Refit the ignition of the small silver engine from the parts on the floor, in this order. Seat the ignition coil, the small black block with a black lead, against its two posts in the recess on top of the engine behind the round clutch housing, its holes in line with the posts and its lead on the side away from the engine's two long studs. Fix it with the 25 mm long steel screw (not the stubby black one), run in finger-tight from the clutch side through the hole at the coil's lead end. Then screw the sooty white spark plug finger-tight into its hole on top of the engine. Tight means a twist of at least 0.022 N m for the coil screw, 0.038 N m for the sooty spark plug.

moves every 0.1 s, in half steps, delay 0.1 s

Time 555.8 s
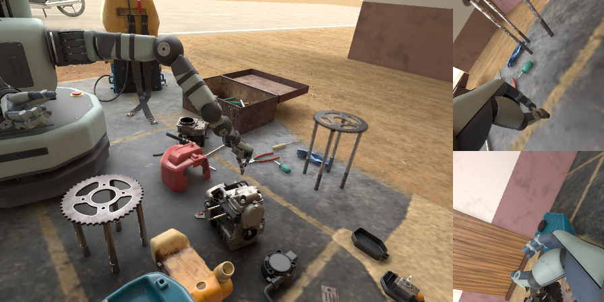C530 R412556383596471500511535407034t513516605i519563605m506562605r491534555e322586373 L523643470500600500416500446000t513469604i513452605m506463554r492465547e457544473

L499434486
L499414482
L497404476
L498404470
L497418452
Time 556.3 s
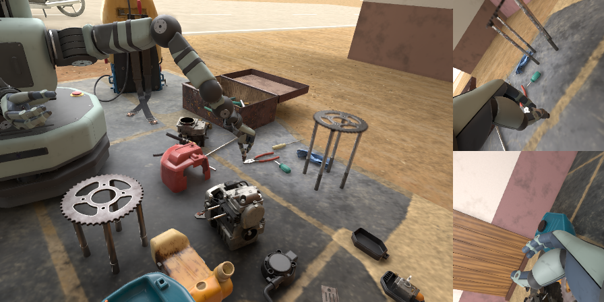C530 R412556383596471500511535407034t513516605i519563605m506562605r491534555e322586373 L523621464500600500416500446000t513469604i513452605m506462553r492464547e455529475

L494438430500500500500
L491454413
L491464407498500498500
L491470405
L491470405498500498500
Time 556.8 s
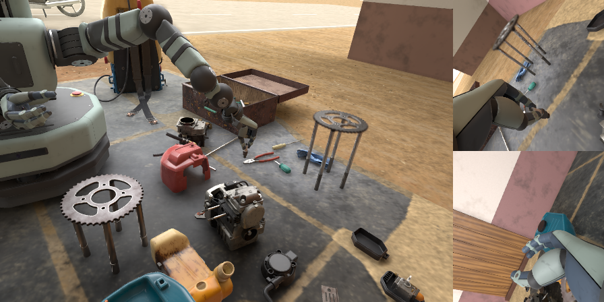C530 R412556383596471500511535407034t513516605i519563605m506562605r491534555e322586373 L521609441501600499416500446000t513469604i513452605m506462553r492464547e450525459

L491470405
L491470407498500498500
L491482421
L490494437
L489502447
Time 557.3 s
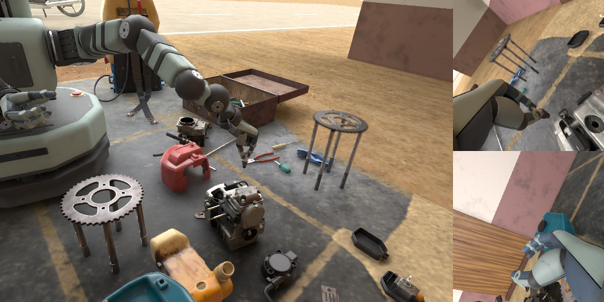C530 R412556383596471500511536407034t513516605i519563605m506562605r491534555e322586373 L518605418502600498416501446000t513469604i513452605m506462553r492464547e443532441

L489506449
L489510451
L489512455
L492514467
L495516484e493544488
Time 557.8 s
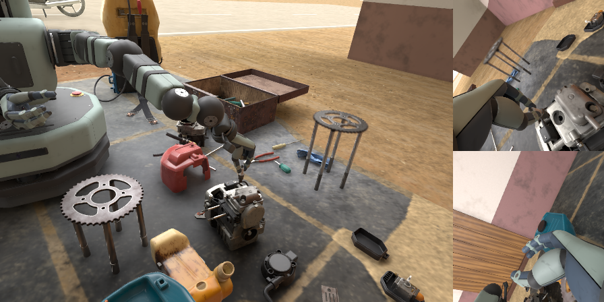C530 R412556383596471500511536407034t513516605i519563605m506562605r491534555e322586373 L515608406502600499416501446000t513469604i513452605m506462553r492464547e437546431

L498510496
L498502500
hold
hold
hold
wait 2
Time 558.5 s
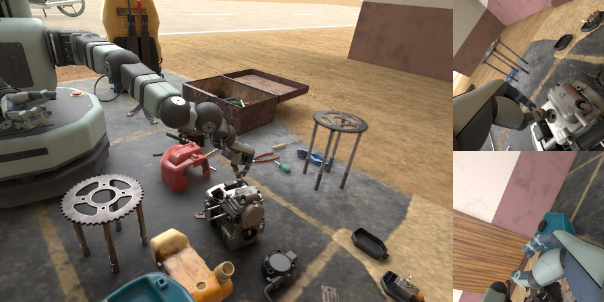C530 R412556383596471500511535407034t513516605i519563605m506562605r491534555e322586373 L515610405502600498416501446000t513469604i513452605m506462553r492464547e436549431

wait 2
L500504502
L500510500
L500514500
L500512500
hold
L498500500
